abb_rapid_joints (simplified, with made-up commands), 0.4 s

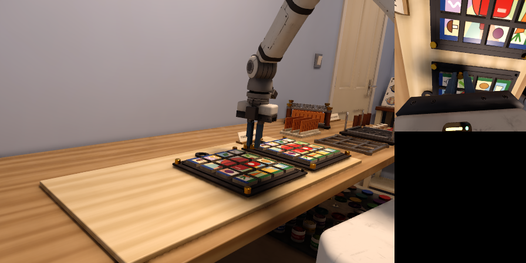R joints 18 43 93 0 42 53, 620 -177 67, 2 0 -100, -95 -33 -1, 15. Torso joints 537. Base. Camera -15 506 292, 79 -58 -21, -58 -81 6
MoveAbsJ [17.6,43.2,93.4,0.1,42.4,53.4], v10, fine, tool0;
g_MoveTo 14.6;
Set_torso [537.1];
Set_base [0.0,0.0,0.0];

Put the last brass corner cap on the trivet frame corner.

MoveAbsJ [24.2,33.2,115.2,-0.2,31.3,78.8], v400, fine, tool0;
g_MoveTo 8.0;
